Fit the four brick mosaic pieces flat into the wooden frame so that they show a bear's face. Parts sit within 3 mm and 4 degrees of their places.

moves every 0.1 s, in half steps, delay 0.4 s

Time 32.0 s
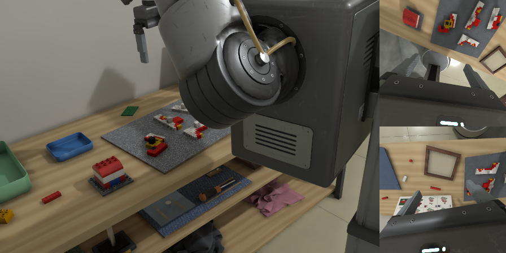C528 R555575555500600500436500424110e610485531 L474569480500600500564500576110e477473416

hold
B499500503
B498500510
B496500521
R497498497 B495500532
L497500497 B493500542
R496498498 L496500496 B491500551
B489499559
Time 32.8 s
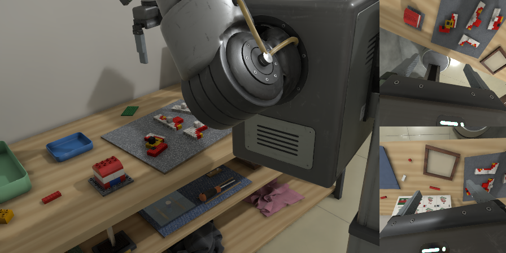C528 R553575555500600500437500422110e609485531 L474569478500600500563500578110e477473415

R499500499 B487499567
B487499572
B486499577
R499498499 B485499581
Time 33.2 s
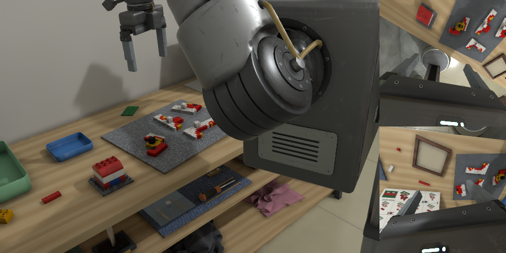C528 R535575551500600500447500415110e596485534 L466569464500600500553500585110e478473403

L500500497 B485499583
B485499585
B485499585
B484499582
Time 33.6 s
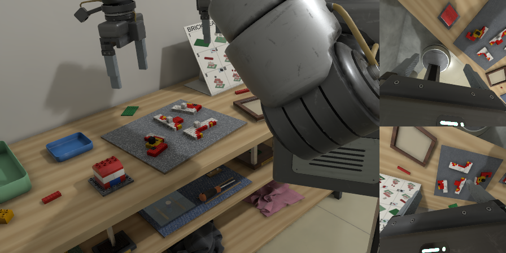C528 R508576538500600500466500406110e571485535 L459569439500600500534500594110e483473382

B485499577
B487499573
B488499569
L499500501 B489499561
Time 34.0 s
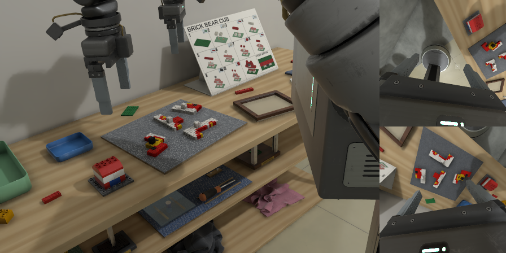C528 R481575516500600500490500400110e543484529 L457569408500600500510500600110e494473360

R500500500 B490499552
B492499543
R503500503 B494500533
L500500503 B496500523
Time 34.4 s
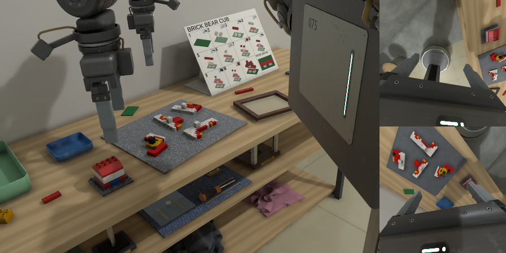C528 R462575494500600500511500401110e520484518 L462569383500600500489500599110e509473343

R501502504 L498500504 B498500512
L498500504
hold
hold
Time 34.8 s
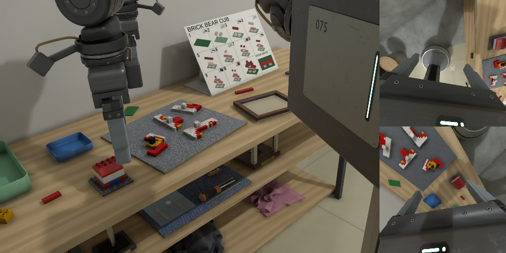C528 R455575480500600500523500403110e507484509 L467569369500600500477500597110e519473334

hold
hold
R500506500500498500460
R501516504500494500460
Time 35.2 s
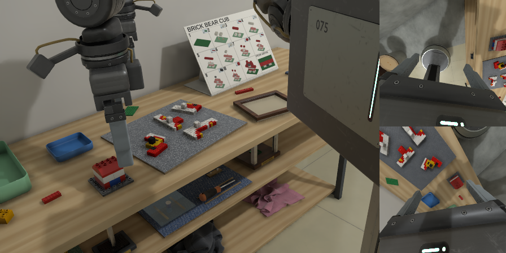C528 R454576478500600500524500403110e506485508 L467569369500600500476500597110e521473333

R503540513500486500460
R504564520500476500460
R505588527500468500460
R505602530500462500461
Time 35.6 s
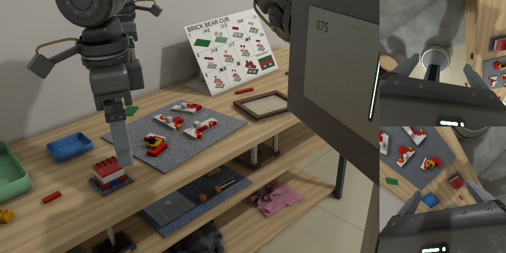C528 R454576478500600500525500403108e506485508 L467569368500600500476500597110e521473333

R505608533500460500500
R507608532500460500500
R507608532500460500500
R507608532499460501500
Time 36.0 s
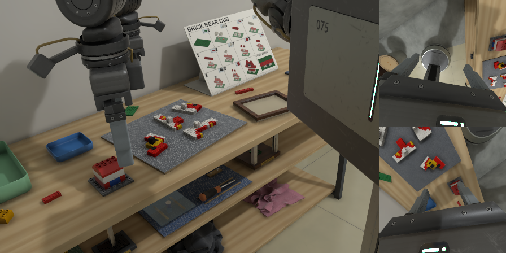C528 R455589482500600500540500409070e503490511 L467569369500600500476500597110e521473333

R508608533500460503500
R507606532501462501500
R505596527501466501500
R503582521500474500500
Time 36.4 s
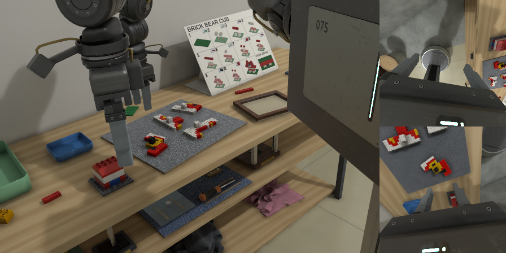C528 R456610489501600500564500423042e498502515 L467569369500600500476500597110e521473333

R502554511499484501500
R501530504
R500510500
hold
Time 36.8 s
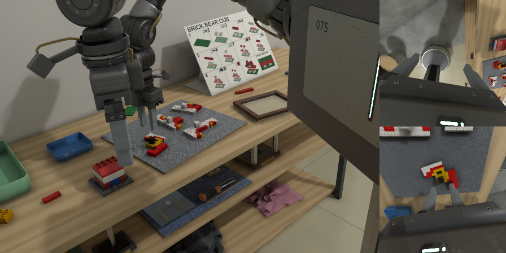C528 R457630495500600500580500441032e492514517 L467569369500600500476500597110e521473333

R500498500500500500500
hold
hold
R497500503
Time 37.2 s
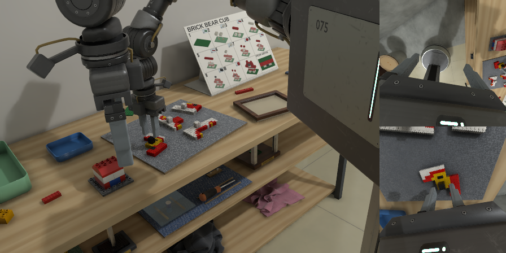C528 R457636496500600500583500445032e491518517 L467569369500600500476500597110e521473333

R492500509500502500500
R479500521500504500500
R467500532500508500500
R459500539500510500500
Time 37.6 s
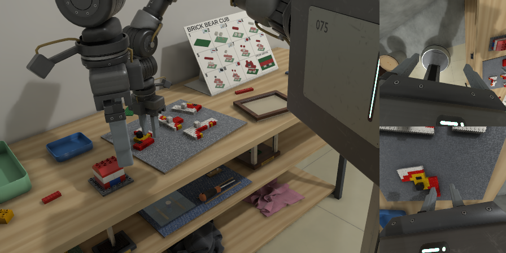C528 R457636496500600500583500445032e491518517 L467569369500600500476500597110e521473333

R459498539500510500500
R470498529
R483498517501504501500
hold
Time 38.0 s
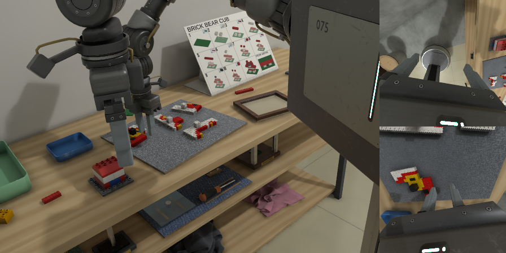C528 R452636500500600500581500442032e490519517 L467569369500600500476500597110e521473333

R499500501
hold
hold
hold
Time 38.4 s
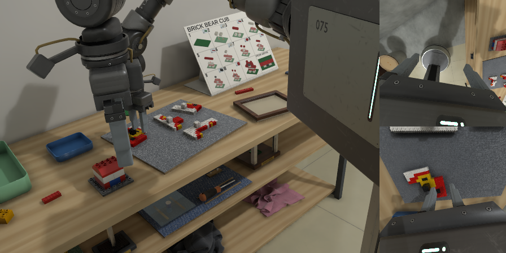C528 R447636505500600500579500438032e489520516 L467569369500600500476500597110e521473333

R497498503
R494498505
R484498515
R473500524
R468500531
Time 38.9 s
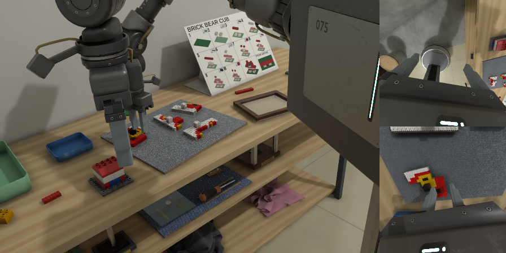C528 R447636505500600500579500438032e489520516 L467569369500600500476500597110e521473333

R468500531
R477498523
R487500512
R494500505
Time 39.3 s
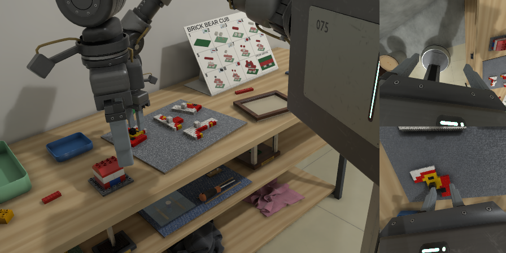C528 R443636509500600500579500438032e488521515 L467569369500600500476500597110e521473333

hold
hold
hold
R503512500
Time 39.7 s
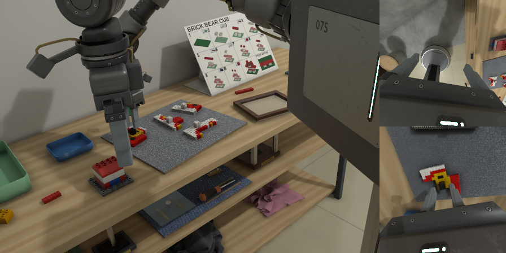C528 R439636513500600500579500438032e486522514 L467569369500600500476500597110e521473333

R503524500
R503532500
R500530500
hold
R501506499
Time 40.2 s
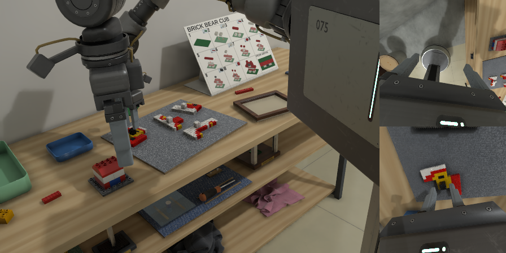C528 R439637513500600500579500438032e485523513 L467569369500600500476500597110e521473333

hold
R501500499
hold
R500500500500500500468
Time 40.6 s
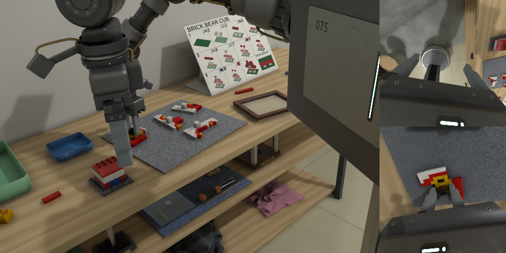C528 R439642513500600500579500438032e484527513 L467569369500600500476500597110e521473333

hold
hold
hold
hold
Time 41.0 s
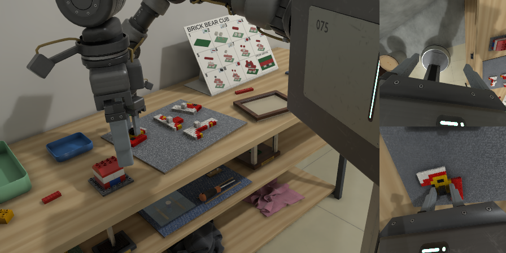C528 R439642513500600500579500438032e484527513 L467569369500600500476500597110e521473333

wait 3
R500488500
R500474500500502500500
R507448502500504500500
R521428505500510500500
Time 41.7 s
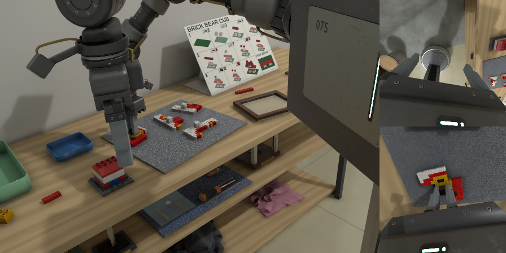C528 R439642513500600500579500438015e484527513 L467569369500600500476500597110e521473333

R550428514501524499500
R579446523500538497500
R603472532499548499500
R611490535500554500500
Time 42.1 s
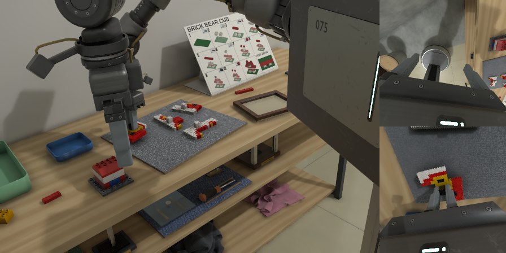C528 R440636513499600500578500437015e486524514 L467569369500600500476500597110e521473333

R613500534500554500500e607514566
R610502531500554497500e583482536
R613500531500554497500e571454517
R623498536501560499500e575442509
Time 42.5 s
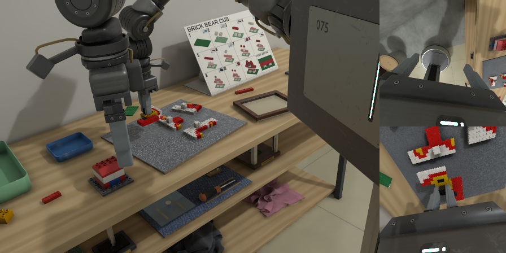C528 R455626518499600500559500419015e501517525 L467569368500600500476500597110e521473333

R632498540500564500500e579440505
R639500542500566500500e575442500
R641500544499566499500e567444494
R641500541499566499500e566452493
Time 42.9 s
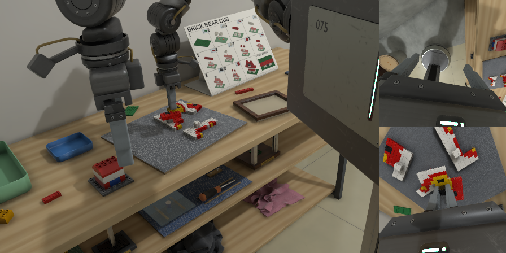C528 R476627524500600500526500404015e519516535 L467569369500600500476500597110e521473333

R638500541500566497500
R639500539501566499500
R639500542501566499500
R639500542500566500500e577484496
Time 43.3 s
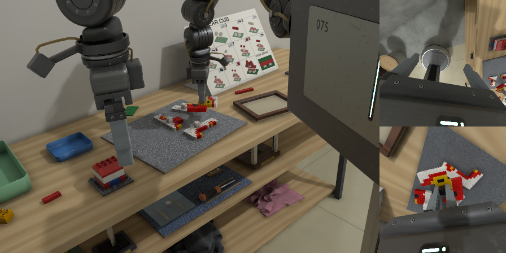C528 R502627533499600500482500402015e533504535 L468569369500600500476500597110e521473333

R638504541499566499500e577494499
R634516539499564499500
R625530536500560497500
R600542529501548499500
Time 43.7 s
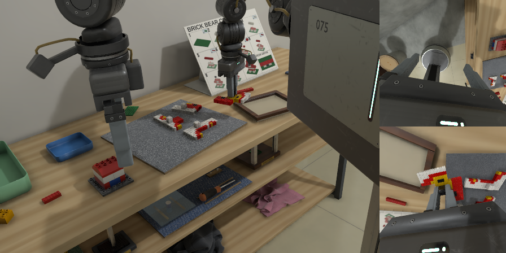C528 R528627541499600500442500419015e546498534 L467569369500600500476500597110e521473333

R572548521501534499500
R538538512500516500500
R515522505
R503508500500502500500
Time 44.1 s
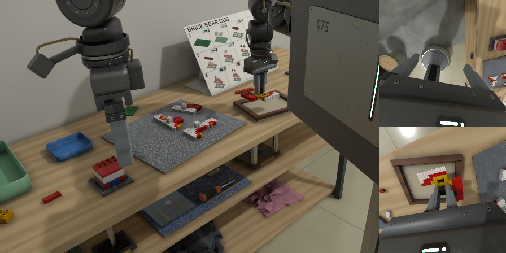C528 R553631548500600500413500450015e559499535 L468569369500600500476500597110e521473333

hold
hold
hold
hold
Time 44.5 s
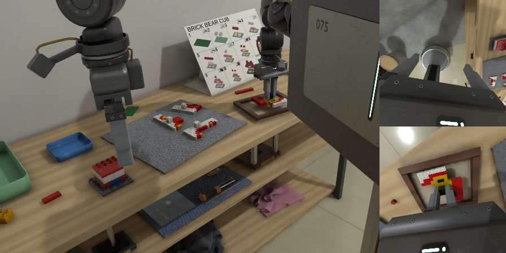C528 R560637551500600500409500460015e563505538 L467569369500600500476500597110e521473333

R501502499
R501506499
R500508500
R501510501
R501510501
R500510500
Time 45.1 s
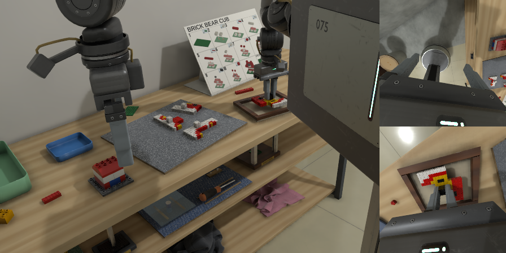C528 R560638551500600500408500460015e563506538 L467569369500600500476500597110e521473333

R500508500
R501510499
R501510499
R500510500
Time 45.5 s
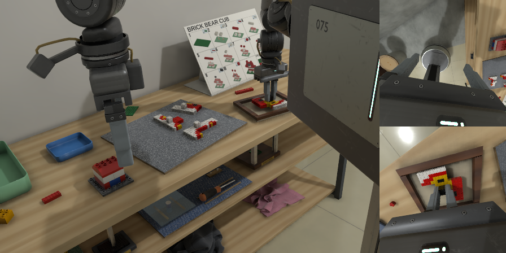C528 R560640551500600500408500460015e563508539 L467569369500600500476500597110e521473333

R500506500
hold
hold
R499502499500498500517
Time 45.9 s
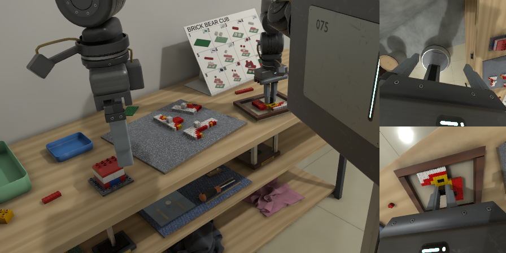C528 R560642551500600500408500460015e562510539 L467569369500600500476500597110e521473333

hold
hold
hold
hold
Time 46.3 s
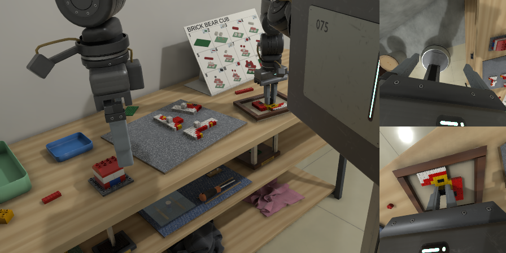C528 R560642551500600500408500460015e562510540 L467569369500600500476500597110e521473333

hold
R500488500
R497476500
R487454501500498500500
R469438501500492500500
R433442503500484500500
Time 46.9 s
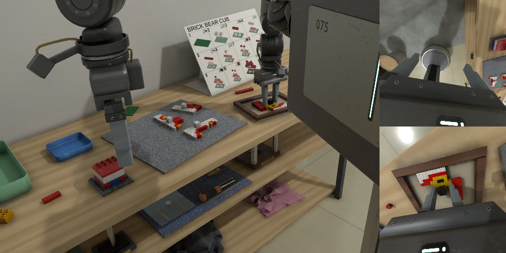C528 R560643551500600500409500459032e562511540 L467569369500600500476500597110e521473333

R401462505500476500500
R373482508500470500500
R362496510500468500500
R358500511500468500500
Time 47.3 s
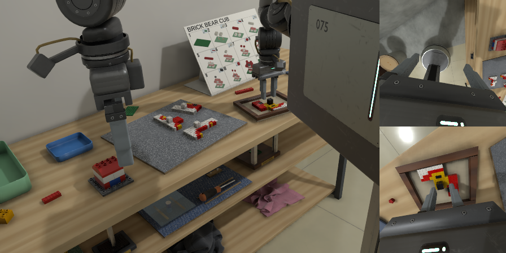C528 R558635551500600500409500458032e562504537 L468569369500600500476500597110e521473333

R359500510500468500500
R356500510500466500500
R358502509500466500500
R356510510500466500500
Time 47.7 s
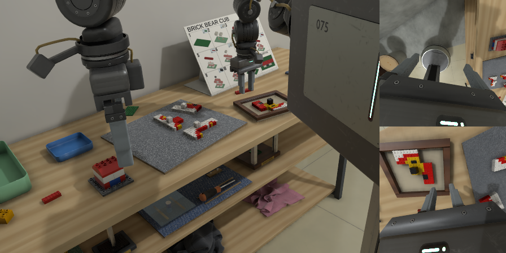C528 R536630552500600500419500442032e553501536 L467569369500600500476500597110e521473333

R362516510501468501500
R381524507501472501500
R406528506501478501500
R443522502500486500500
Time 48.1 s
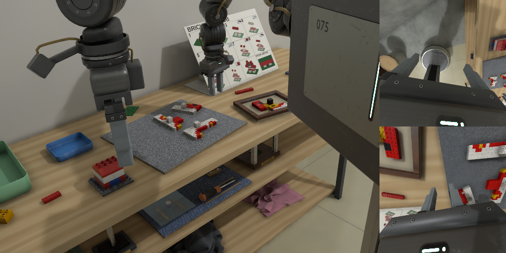C528 R508630554500600500434500425032e540508538 L468569369500600500476500597110e521473333

R472514501
hold
hold
hold
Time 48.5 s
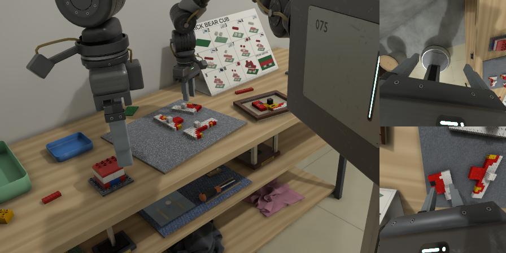C528 R485634555500600500449500414032e529522540 L467569369500600500476500597110e521473333

hold
hold
R499514499
R499526499
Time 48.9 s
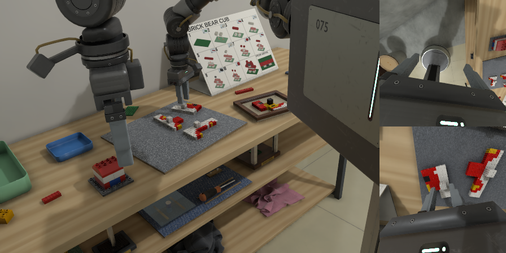C528 R482636556501600500451500413032e528527541 L467569369500600500476500597110e521473333

R500532497
R500528500
hold
R500506500
hold
